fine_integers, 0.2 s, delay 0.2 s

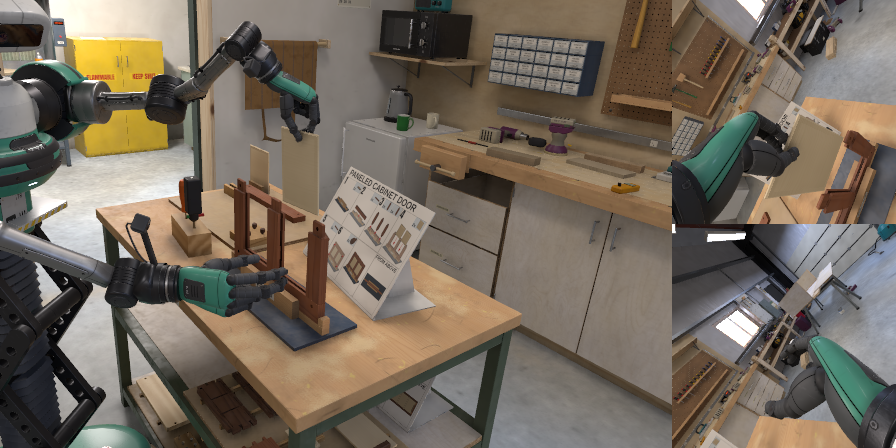R 675 -264 298, 71 71 0, 71 -71 5, 71, tips 15 4 125, 24 90 125, 6 89 125, -10 40 66, -21 39 60. L 659 92 447, 4 19 -98, -97 -21 -8, 0, tips 28 -43 122, 23 -61 127, 5 -49 121, -10 -43 56, -22 -42 51. Base. Camera 874 -1052 700, -10 93 -37, 99 13 6
67497,-26395,29784,-17541,-7742,-17915,7077,1524,379,12462,2384,8967,12522,635,8945,12541,-1001,4031,6635,-2142,3903,5991,65907,9215,44725,-23187,18494,1273,0,2837,-4327,12215,2326,-6051,12670,507,-4939,12107,-1017,-4262,5588,-2192,-4165,5114,0,0,0

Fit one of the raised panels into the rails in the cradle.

67452,-26382,29815,-17541,-7745,-17918,7053,1515,394,12464,2424,8898,12529,611,8896,12542,-1005,4036,6588,-2117,3902,6019,65758,9188,44429,-23001,18701,1649,0,2318,-5475,11720,2251,-5241,12433,505,-4489,11828,-1027,-4282,5549,-2150,-4170,5130,3,2,0
